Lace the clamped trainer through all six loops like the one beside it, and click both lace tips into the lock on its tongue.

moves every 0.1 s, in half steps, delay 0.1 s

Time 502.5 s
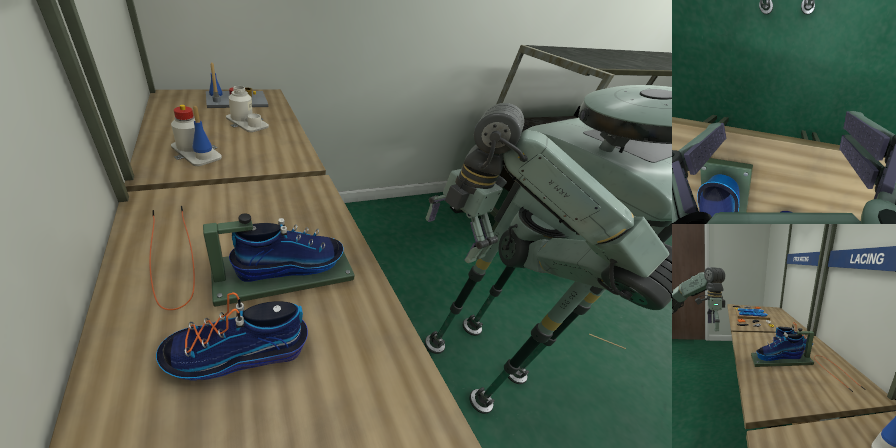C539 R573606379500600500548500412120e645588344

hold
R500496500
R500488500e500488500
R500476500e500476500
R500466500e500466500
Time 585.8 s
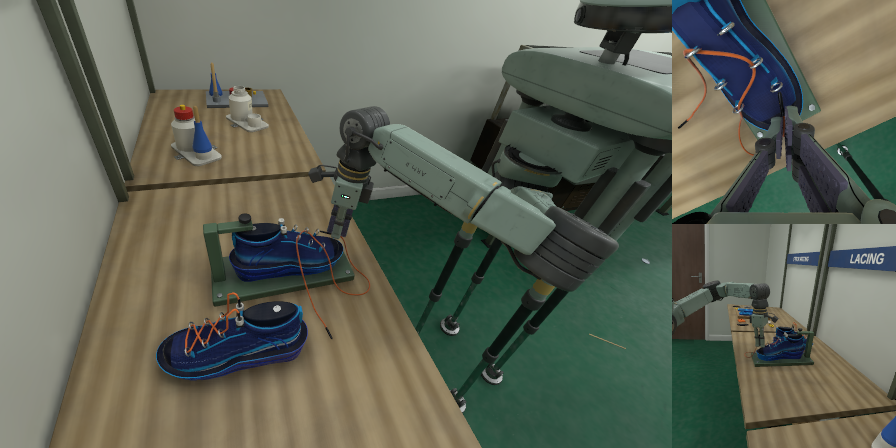C539 R514615390490599499520503598002e590568334

hold
R500500498
R497500494
R495502494
R492502497
R490500501498504500500
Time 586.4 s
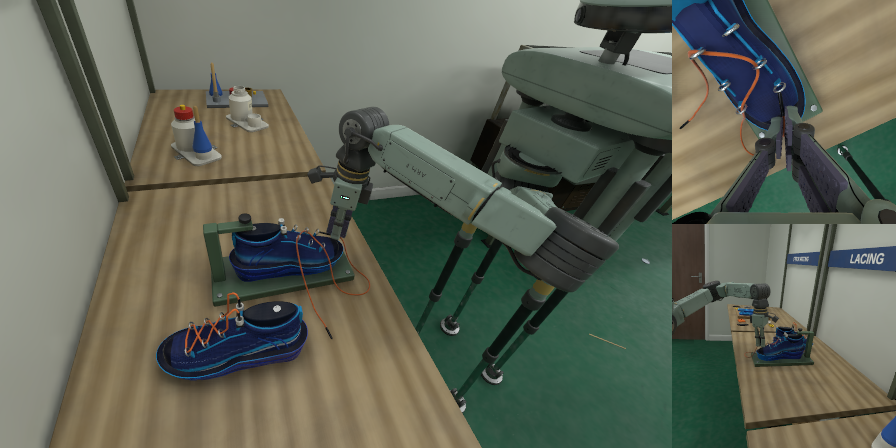C539 R513615389490600499520503598002e590569334

R490498501496508500500
R492498499494512501500
R492500497496518502500
R492500497498524504500
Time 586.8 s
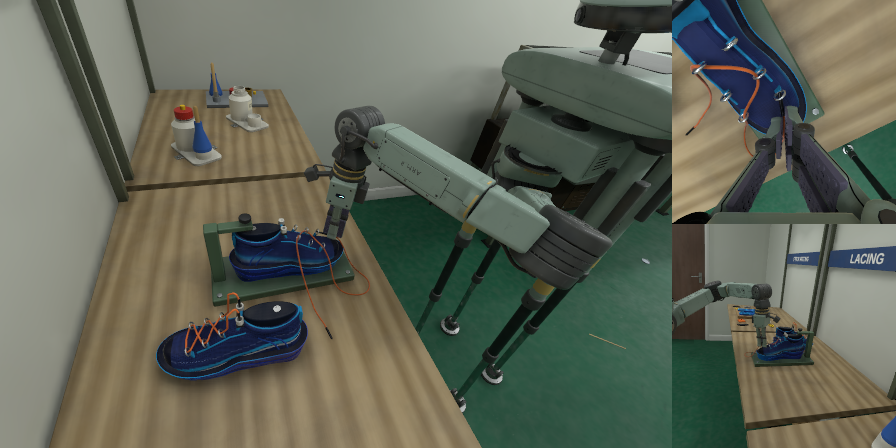C539 R511615389490599497525506597002e588568335

R491500495501528508500
R493500495497532510500
R495500494493534507500
R494500497488534503500
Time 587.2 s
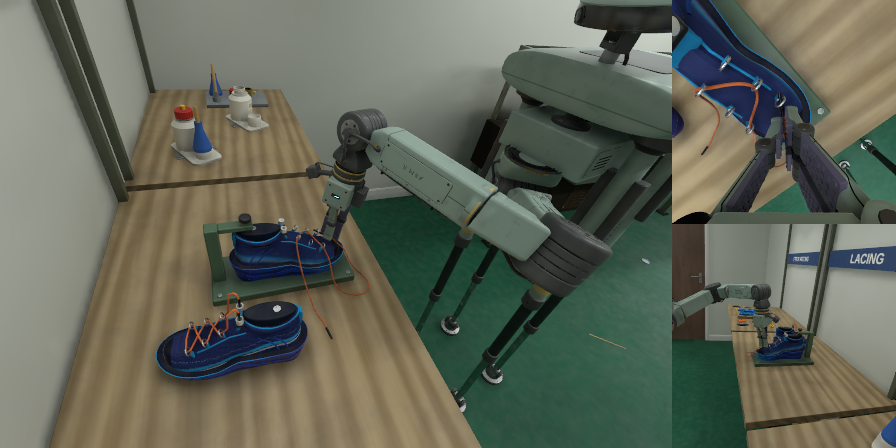C539 R510615388484599498544509589002e589571334

R494498499486534503500
R494498499486534503500
R492496497488532503500
R490498499492530501500
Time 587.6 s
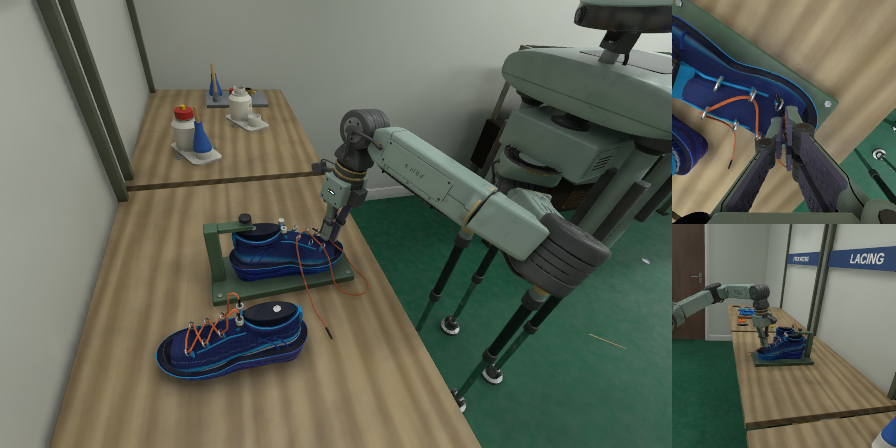C539 R508615387481598494565518574002e589571334

R490498501494528499500
R492498501496522498500
R496500500498510498500
R500500500
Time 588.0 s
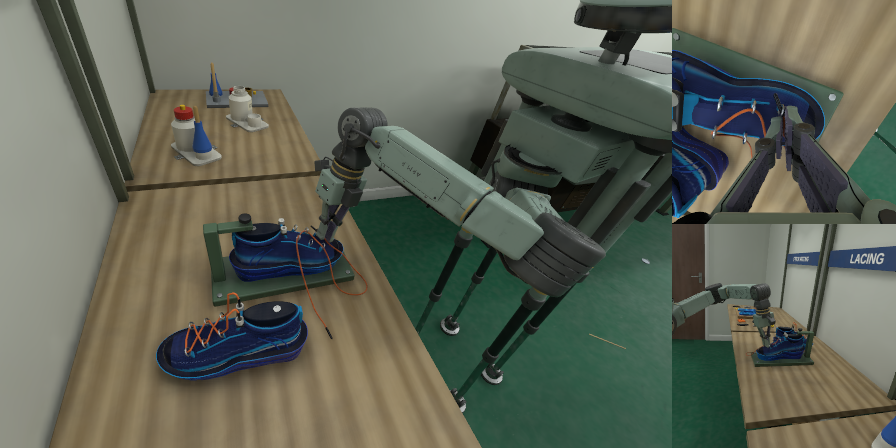C539 R507614387480598493579521558002e587572334

hold
hold
hold
hold
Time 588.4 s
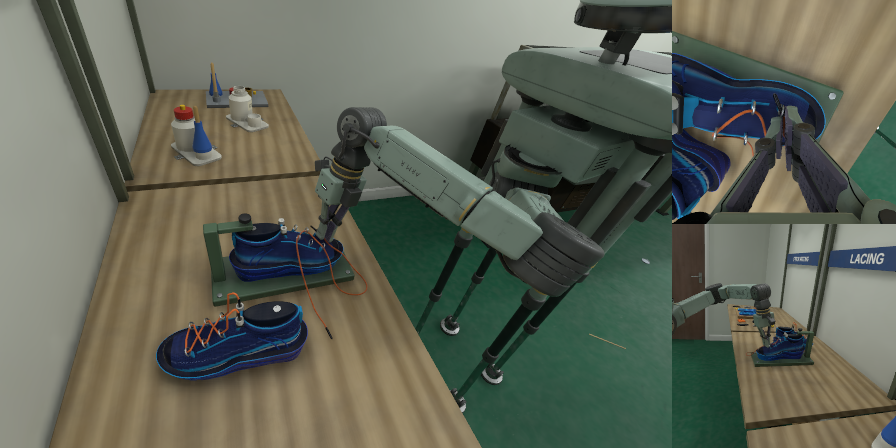C539 R506614387480598493579521558002e587572334

R500500500500500500510
R500500500500500500508
hold
hold
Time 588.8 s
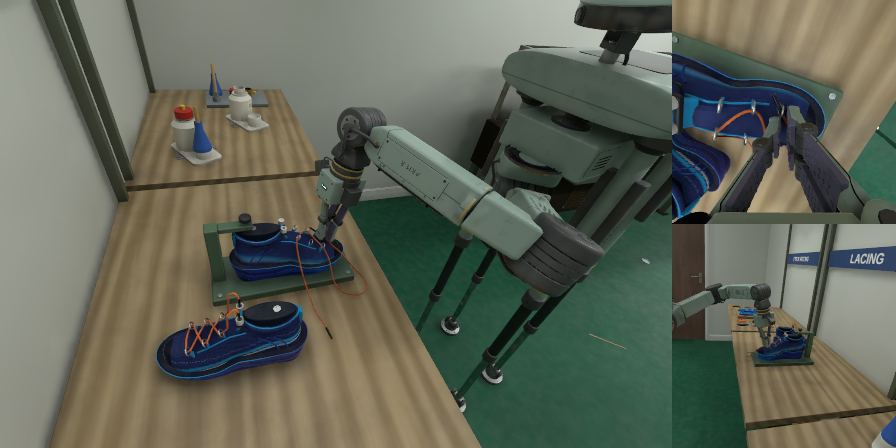C539 R506614387480598493579521558009e587572334

hold
R500494500
R502488502
R504474502
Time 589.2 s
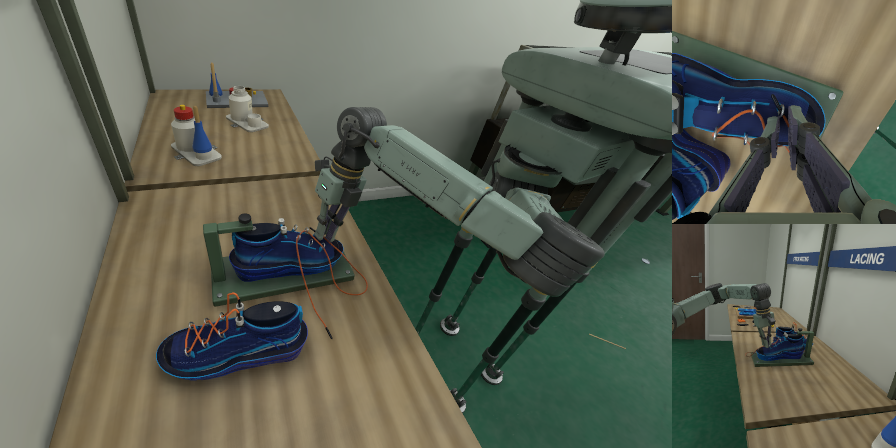C539 R507614387480598493579521558010e587571335

R504464502
R504462502500502500500
R504470502500506498500
R500482504497522494500
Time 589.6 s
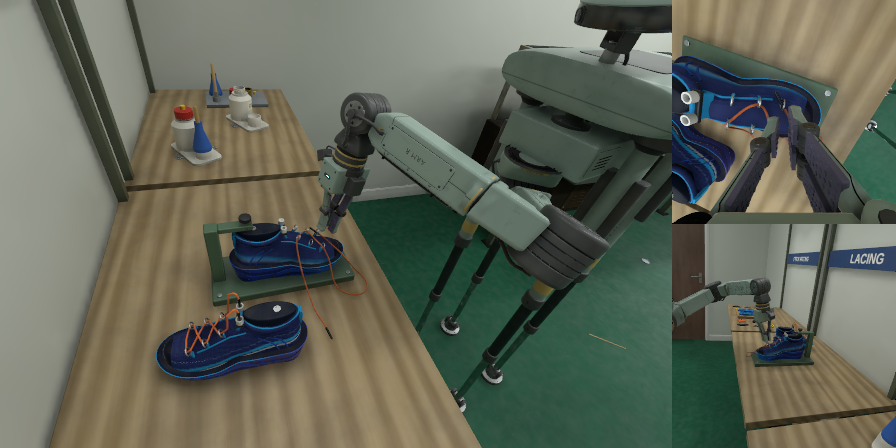C539 R507607387480598493579521557010e587568335

R497494508495542490500
R495500511494564485500
R495500515494584481500
R494500517496598480500e469500515
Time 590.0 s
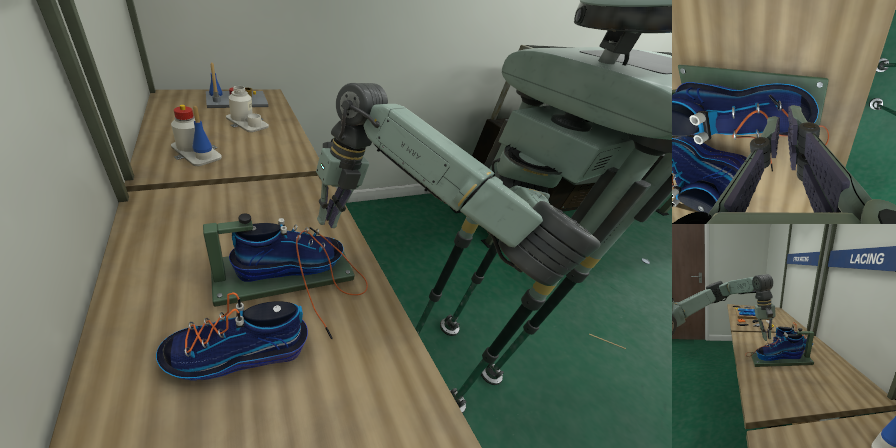C539 R507605389485599495594516530010e584569337

R492500519498608482500e468500517
R492500517499606486500e474490519
R492500515499600490500e476496517
R494498515495592494500e474500517
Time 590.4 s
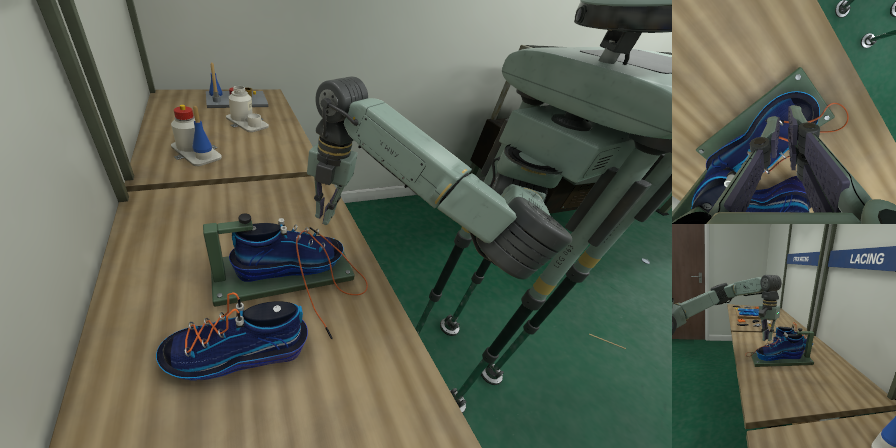C539 R506605393497600500590503457010e577569340

R494500515490586497500e482490516
R493502513478582500500e486468524
R491500513468584501500e485466526
R491502511462582498500e477472531
